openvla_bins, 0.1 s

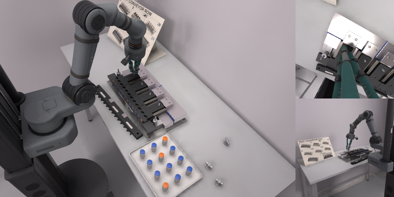R -70 -154 1199, -7 47 88, 98 -13 14, 18. Base. Camera 1746, 1 -66 -75

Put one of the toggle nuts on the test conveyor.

128 129 129 128 127 127 0 128 128 128
